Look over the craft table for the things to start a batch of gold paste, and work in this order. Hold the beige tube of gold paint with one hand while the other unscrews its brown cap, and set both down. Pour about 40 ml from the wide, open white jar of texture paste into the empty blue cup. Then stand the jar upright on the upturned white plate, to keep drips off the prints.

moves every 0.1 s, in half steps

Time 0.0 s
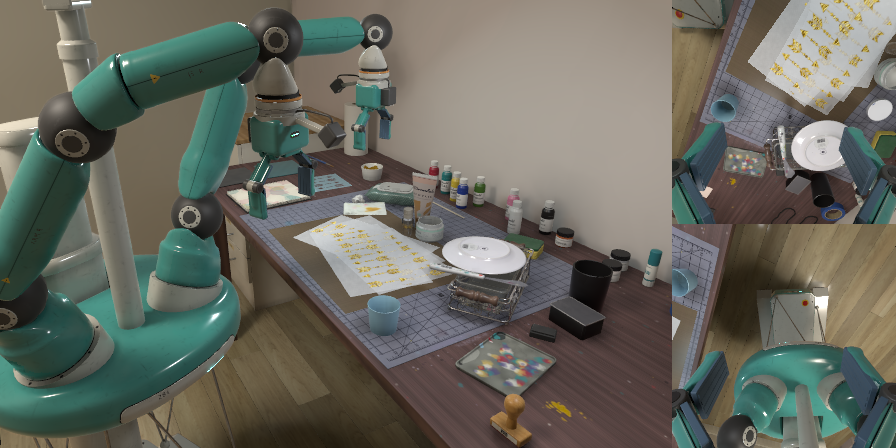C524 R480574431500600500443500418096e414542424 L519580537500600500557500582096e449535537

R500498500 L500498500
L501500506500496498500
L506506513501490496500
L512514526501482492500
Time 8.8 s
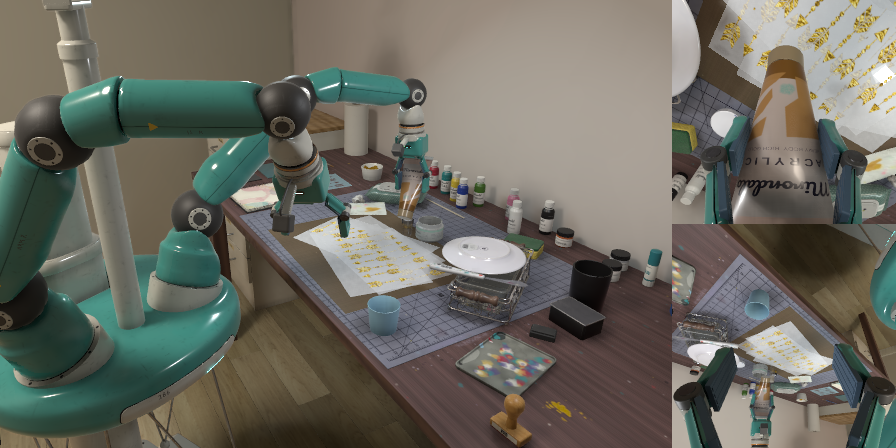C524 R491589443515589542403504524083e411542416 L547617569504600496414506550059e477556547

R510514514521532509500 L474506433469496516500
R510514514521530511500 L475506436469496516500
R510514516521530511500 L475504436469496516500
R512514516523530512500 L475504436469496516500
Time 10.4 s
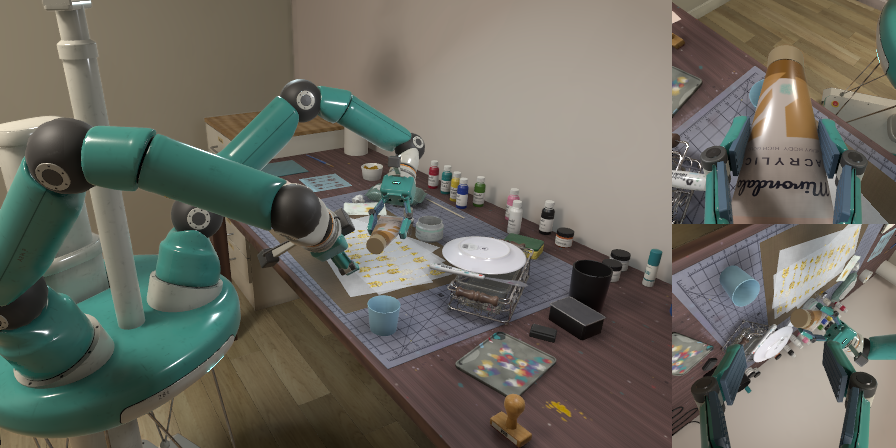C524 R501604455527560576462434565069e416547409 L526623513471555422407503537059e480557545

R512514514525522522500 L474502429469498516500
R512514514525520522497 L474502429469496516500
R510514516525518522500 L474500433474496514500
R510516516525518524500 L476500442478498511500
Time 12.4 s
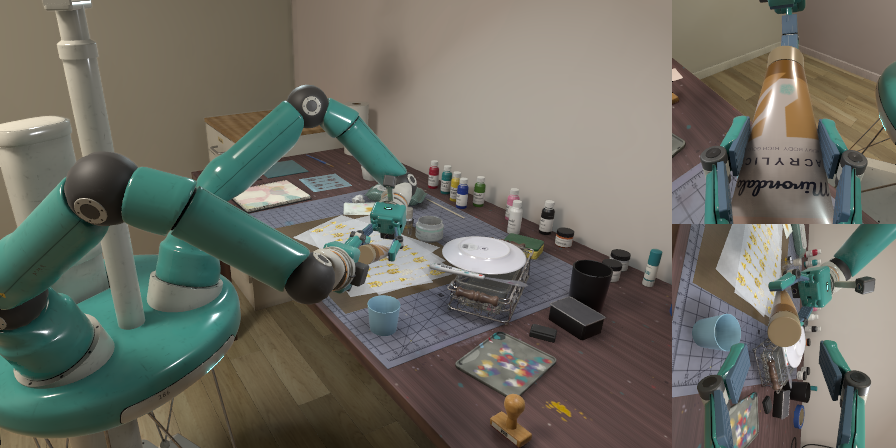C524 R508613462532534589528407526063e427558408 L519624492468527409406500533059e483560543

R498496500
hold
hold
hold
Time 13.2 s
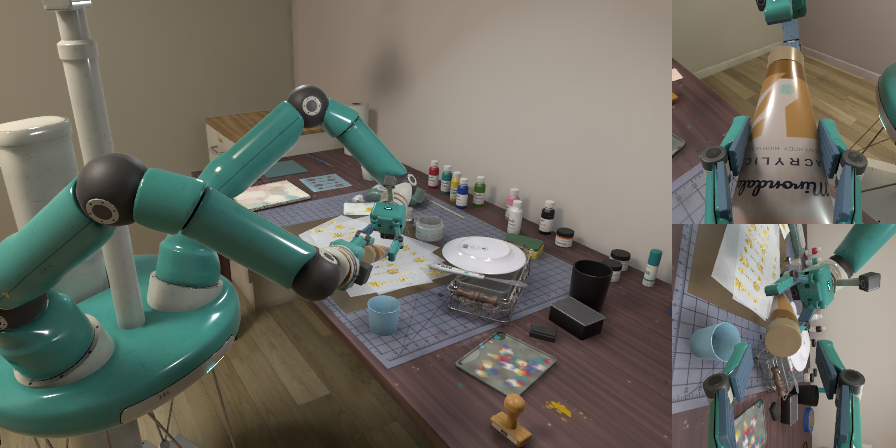C524 R510614468531534589535409522055e429559410 L519624492468527409406500533059e483560543

R512512540
R510510530502502502500
R506504517
R501498506
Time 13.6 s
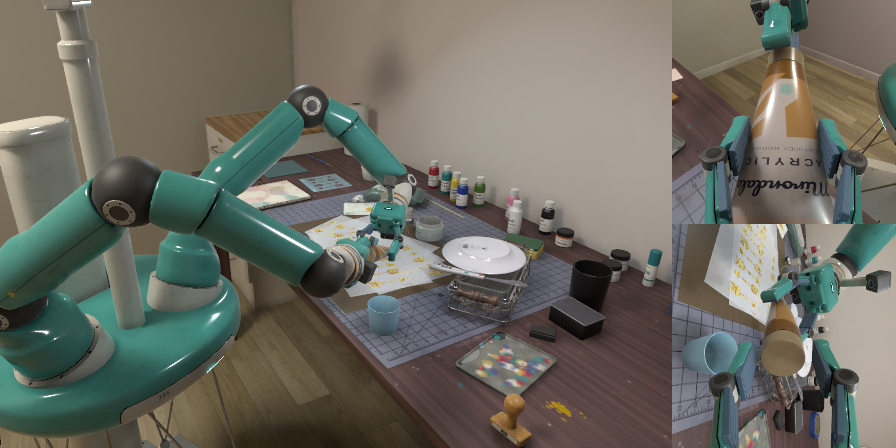C524 R512617473531533589537410521051e432561414 L519624492468527409406500533059e483560543

hold
R498496500500500500477
R498498500
hold
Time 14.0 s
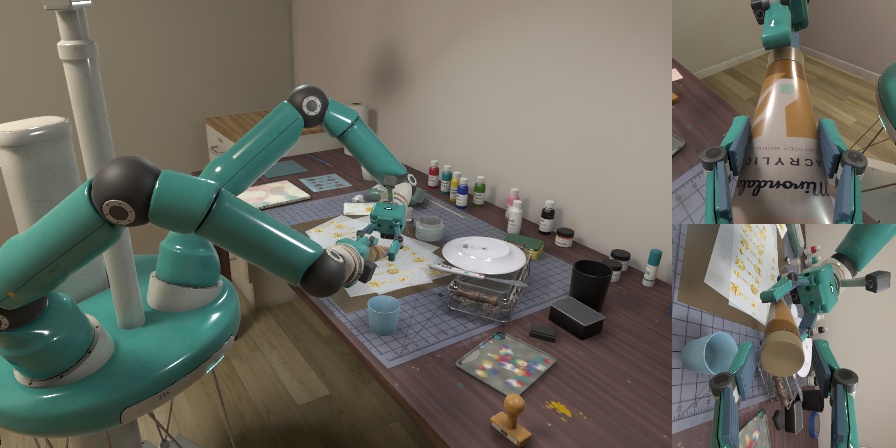C524 R512616473531533589537410521047e432561414 L519624492468527409406500533059e483560543

hold
hold
hold
hold
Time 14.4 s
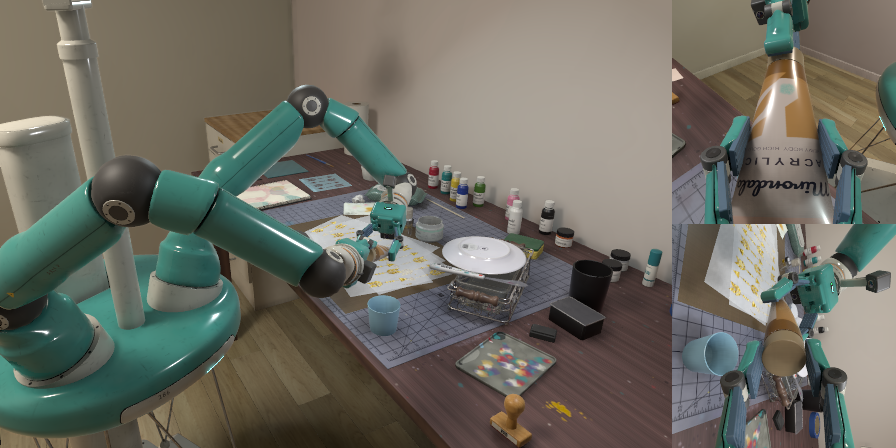C524 R512616473531534589537410521038e432561414 L519624492468527409406500533059e483560543

hold
R500498500486484459500
R500496500470468419500
R498496500465462400500
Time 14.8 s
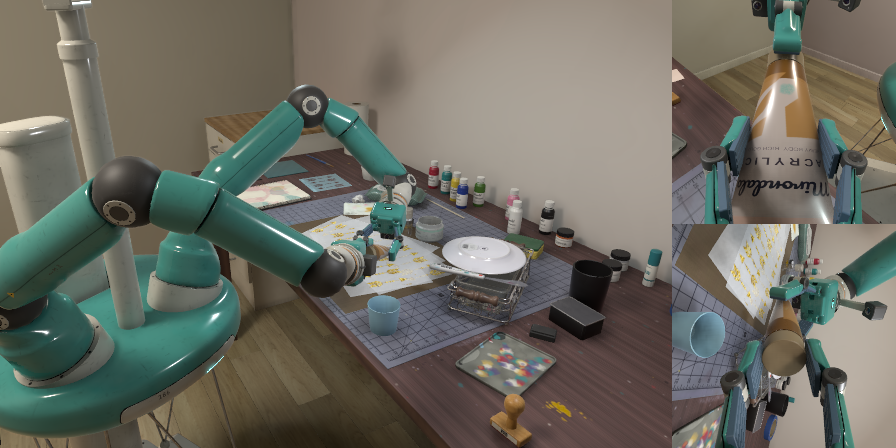C524 R512616473531534589499407536038e432561414 L519624492468527409406500533059e483560543

R498498500465462398500
R500498500465462398500
R500498500465464400500
R500496500465464400500
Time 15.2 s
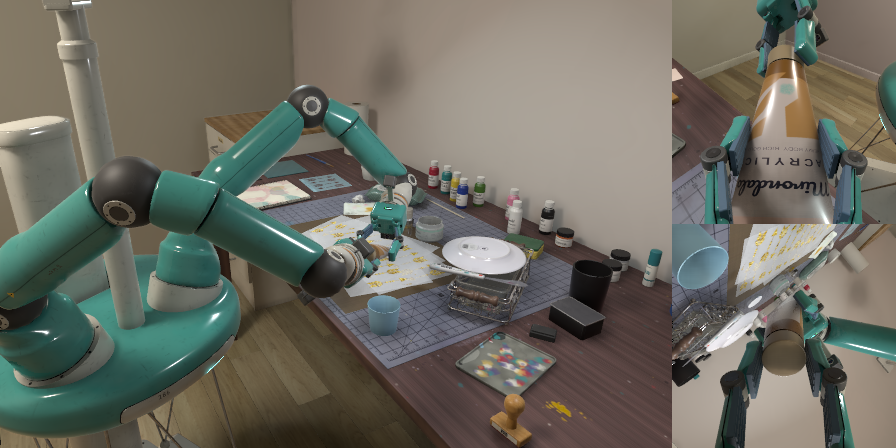C524 R512616473531534589429446545038e432561414 L519624492468527409406500533059e483560543

R500496500465464400500
R500496500465462398500
R500498500465464398500
R500498500465464398500
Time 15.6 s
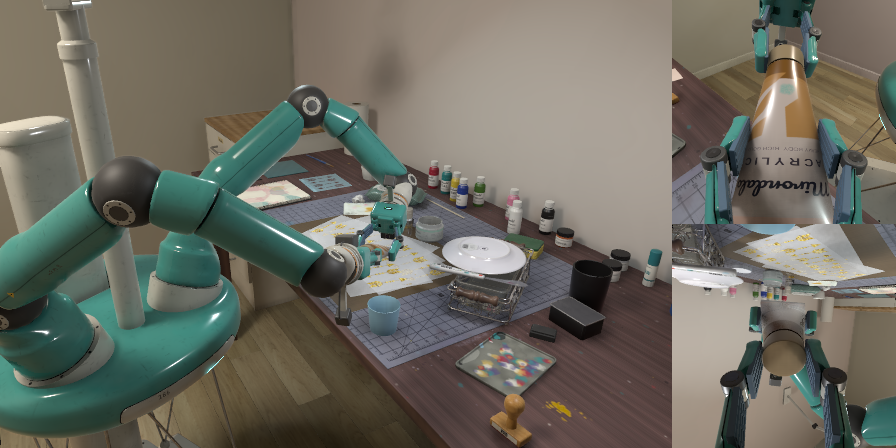C524 R512616473531534589405520525038e432561414 L519624492468528409406500534060e483560543

R500496500465464400500
R500496500465464400500
R500496500467464398500
R500496500467464398500
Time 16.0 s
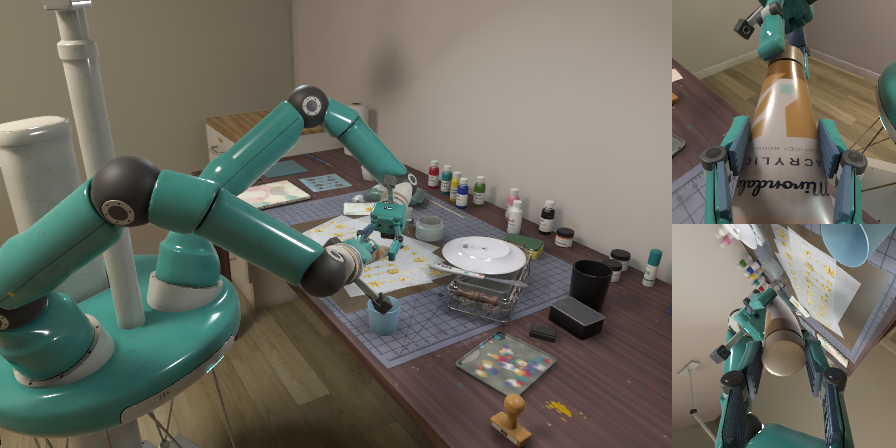C524 R512616473531534589442581489038e432561414 L519624492468528409406500533060e483560543

R500496500467464398500
R500494500465462398500
R500494500467462398500
R500496500467462398500
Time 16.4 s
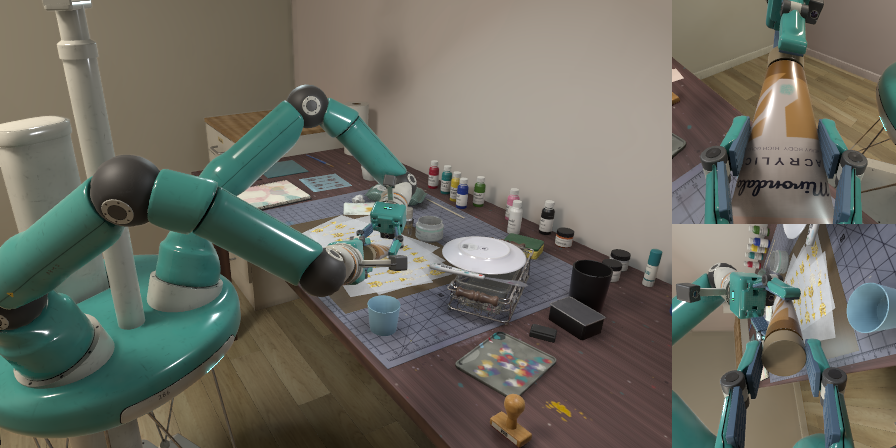C524 R512616473531535589517590459038e431561413 L519624492468527409406500533059e483560543

R500496500467462398500
R500494500467462400500 L498498500500502500500
R500494500467462400500
R500496500467462398500
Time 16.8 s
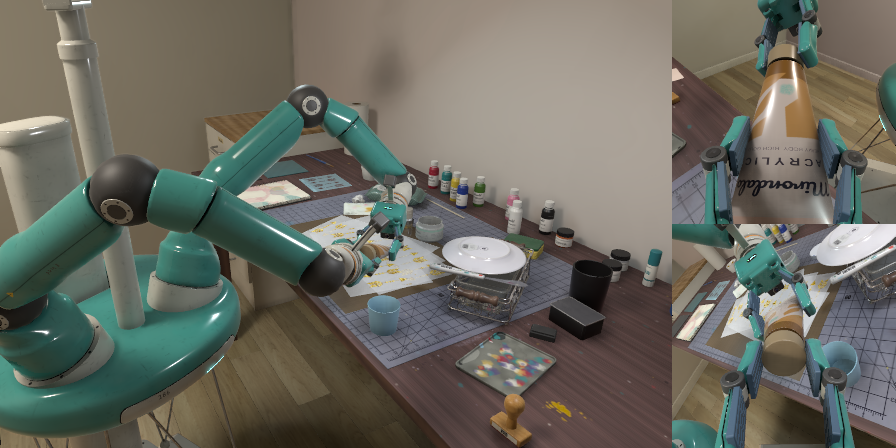C524 R512616472532534588580541456038e431560413 L519624492468527409405499533060e483560543

R498496500467460398500
R498496500465460400500
R500498500465462400500
R500498500465462400500
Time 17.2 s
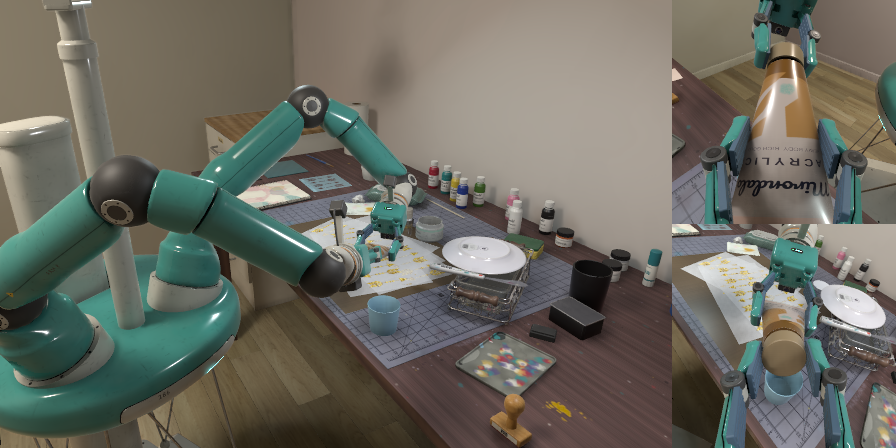C524 R512616472531534589592465481038e431561413 L519624492468527409406500533059e484560543

R498498500468464406500
R498498500479478440500
hold
R500496500499498496500
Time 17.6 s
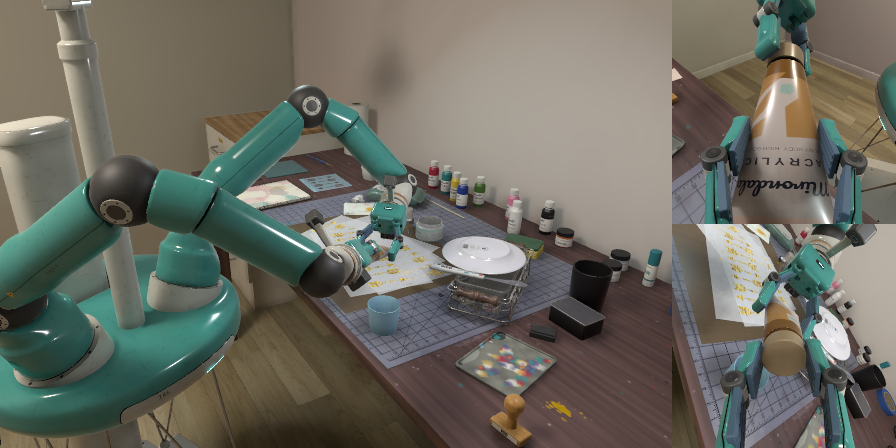C524 R512616472531534589575434499038e431560413 L519624492468528409406500533059e484560542

hold
hold
R498498500
hold
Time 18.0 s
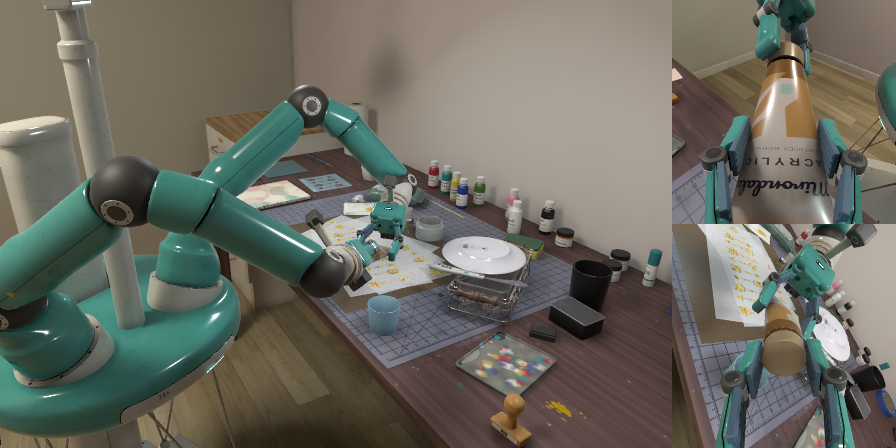C524 R512616472531534589575434499038e431561413 L519624492468528409406500533059e483560542

R497496495
R497494493
R495494491
hold
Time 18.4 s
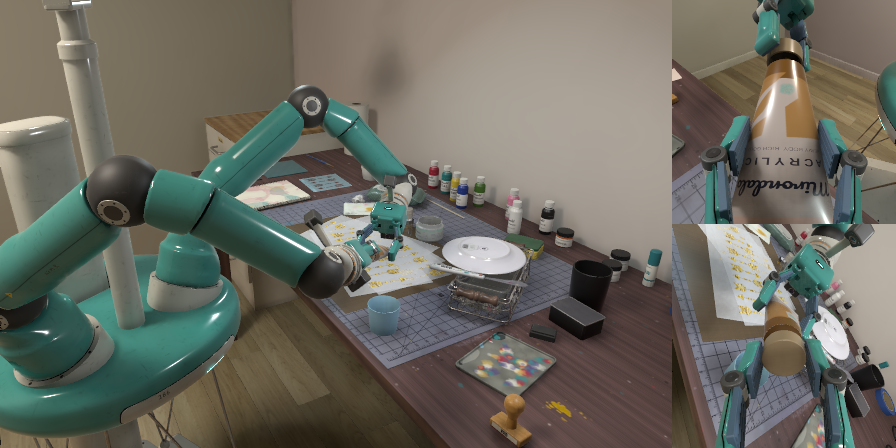C524 R511616471531534589575434499038e431560412 L519624492468528410406500534059e484560542

hold
hold
R497494495
R496492489 L499496504
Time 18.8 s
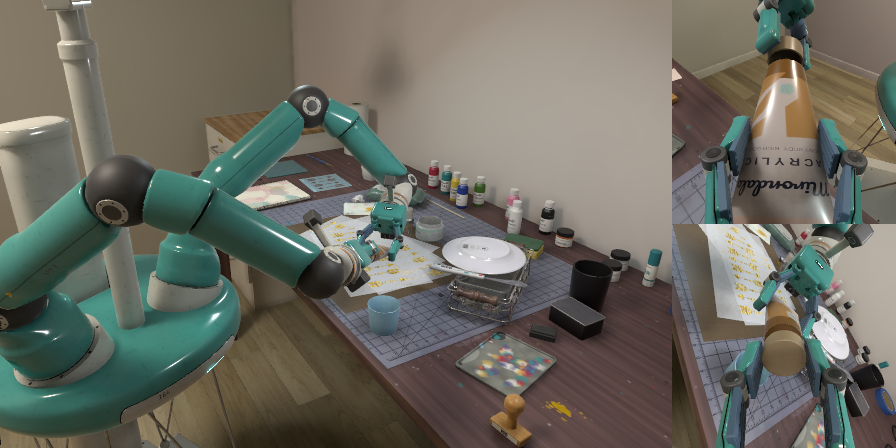C524 R511615470531534589575434499038e431560412 L519624492468528409406500534059e484560542

R491490476500502502500 L504496513505500497500
R491492468499504504500 L510496530509500493500
R499500467499510508500 L518492555518502491500
R510510473496514514500 L525490577526502488500
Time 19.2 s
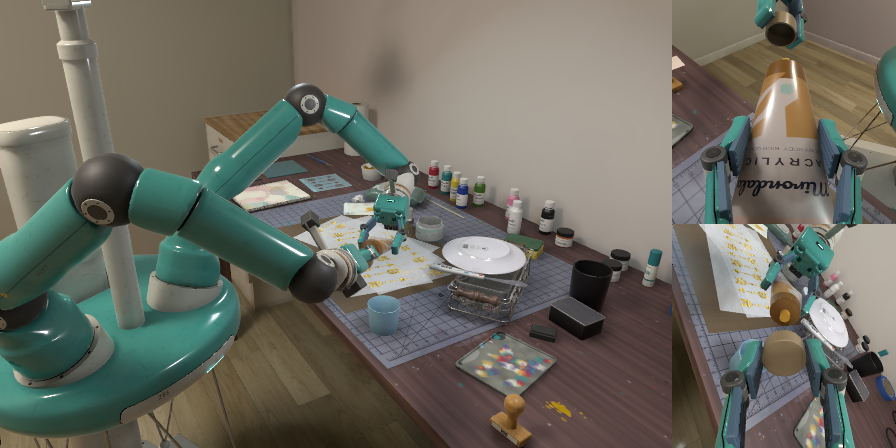C524 R510615464534536587578437495038e428558409 L522623501469538413406502534059e482559544

R515518480495518517500 L531490590533504485500
R517522482495518517500 L532492594535504483500
R517522484495520517500 L532492594535504481500
R518520487495520517500 L533490592535504481500
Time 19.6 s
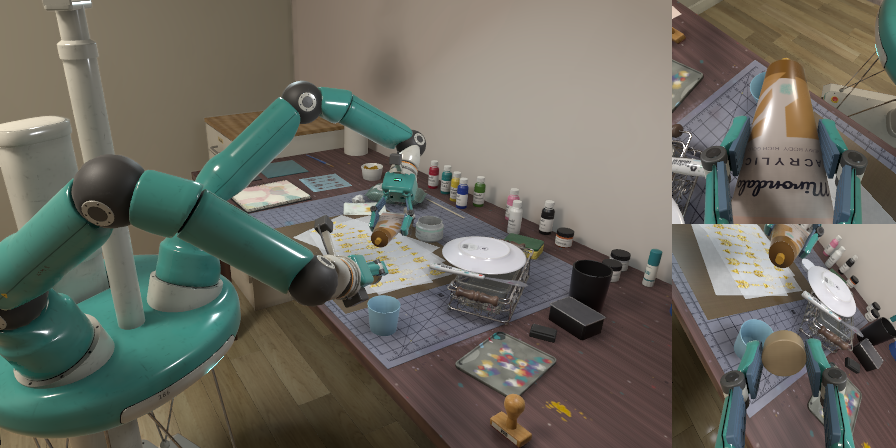C524 R514620460540543581584448486038e428559409 L529622520473562426407504538059e480558546

R516518486495518517500 L531490590535504481500
R516520486495518517500 L531490590535504483500
R517520484495518517500 L531490588535504483500
R516520486495518517500 L531492588535504481500
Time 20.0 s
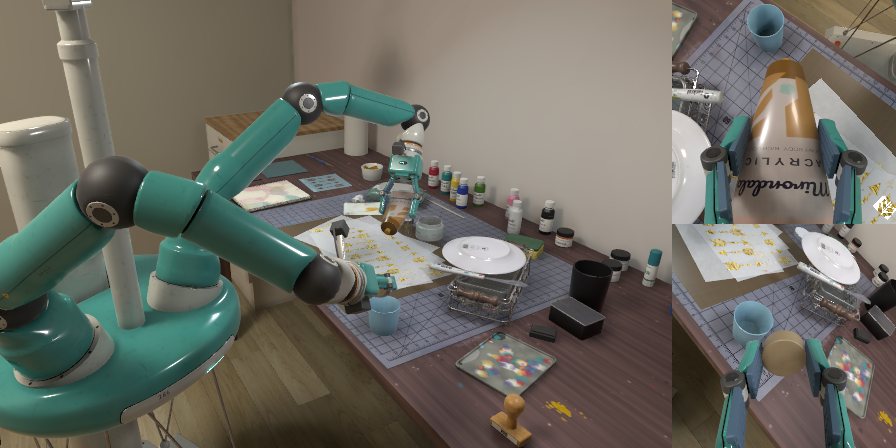C524 R518625457544551574588458476038e429560409 L536620539480581445409506541059e480559548

R514518486495520517500 L529492587537504481500
R514518486495520517500 L529490585537504481500
R515520484493518517500 L531490586535504481500
R517520484495518517500 L531490586535504481500
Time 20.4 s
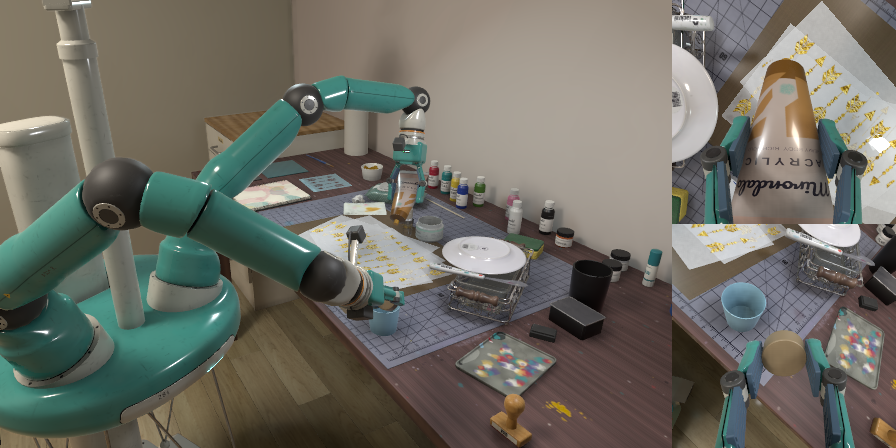C524 R521630453547560565588469465038e430560410 L542619557491594468411507546059e481560548

R516520486495518517500 L531490588537504481500
R514518486496518516500 L529490587537504481500
R514520486496520516500 L531490588535502481500
R514520486495520517500 L531488588535504481500
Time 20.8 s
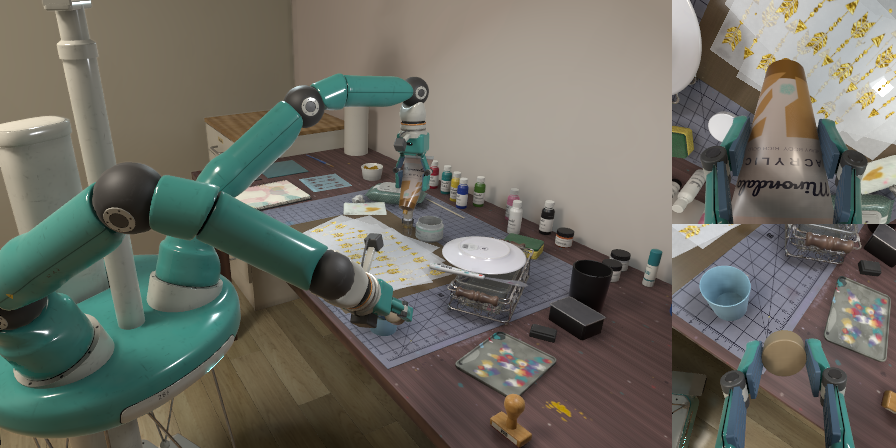C524 R525634450547567557586479454038e433563412 L549617576504600494413506549059e481561550

R514520486495518517500 L533488588537504483500
R517518484495518517500 L533488590537504481500
R517520484495520517500 L533488592535504481500
R515520484495520517500 L532486594535504481500
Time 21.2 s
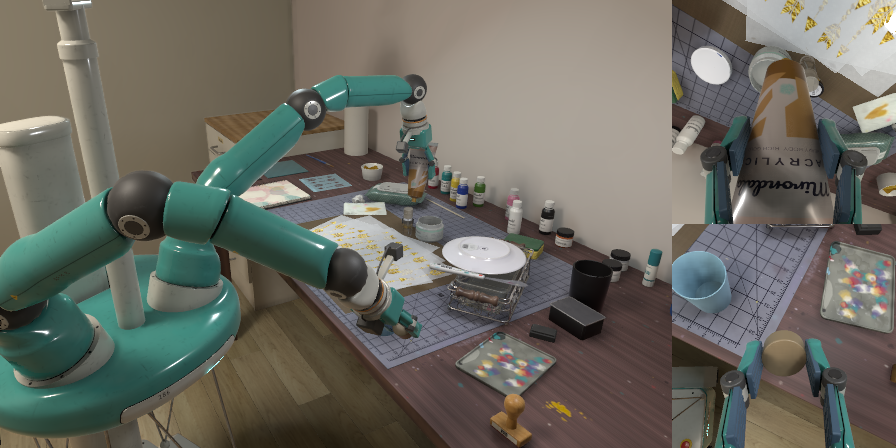C524 R528639447545575548581488443038e436566414 L556615594517597519415504553059e482563551

R514520486495520517500 L536486596537504481500
R517520484495518517500 L536488596537504481500
R517522484495518517500 L536498596535504481500
R515526484495518517500 L533512590533504483500
